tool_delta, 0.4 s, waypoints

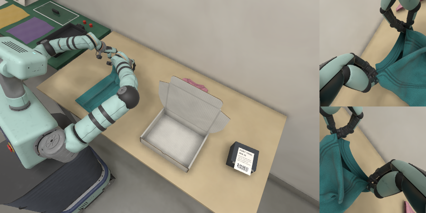R -132 837 800, 1 100 3, 40 -3 92, 0, tips 12 39 101, 18 47 105, 3 46 104. L -243 836 886, 3 100 2, -82 3 -57, 0, tips 10 -40 101, 17 -48 105, 4 -46 104. Base. Camera 1745, 4 84 55, 100 -5 0

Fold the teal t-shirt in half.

R509470470498500499500t505523487i498479489m501491495 L509529471502500500500t506480488i500520490m500509496
